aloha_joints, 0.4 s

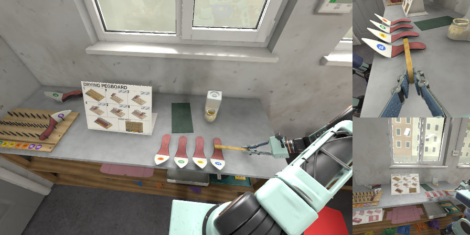R joints 51 71 2 79 38 77 13, 424 -201 40, 13 81 -57, 99 -4 16, 13. Torso joints 404. Base. Head 6 49. Camera -2 143 757, 66 7 -75, 10 -99 0
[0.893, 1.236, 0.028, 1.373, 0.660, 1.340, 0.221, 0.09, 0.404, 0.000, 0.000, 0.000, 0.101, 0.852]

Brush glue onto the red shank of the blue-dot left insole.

[0.993, 1.205, 0.057, 1.519, 0.676, 1.241, -0.005, 0.06, 0.404, 0.000, 0.000, 0.000, 0.098, 0.850]
